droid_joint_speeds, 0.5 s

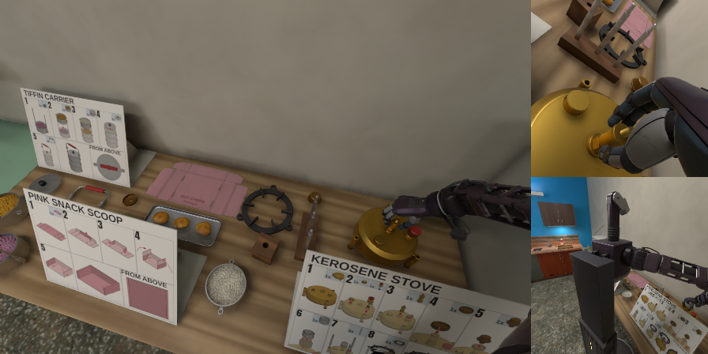R joints 72 65 -125 62 -13 44 68, 424 -401 126, -1 0 -100, 50 87 0, 20, tips 13 23 105, 20 55 105, 6 55 105, -8 34 55, -18 33 50. Torso joints 862. Base. Camera 126 -11 757, 62 -5 -78, -8 -100 0

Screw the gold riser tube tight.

[-0.03, -0.08, 0.02, -0.15, -0.04, 0.21, -0.14, 1.00, 0.000, 0.017, -0.005, 0.000, -0.006, 0.000, 0.000, -0.008, -0.003, 0.000, 0.000, 0.000, 0.000, 0.000, 0.000, 0.000, 0.000, 0.000, 0.000]
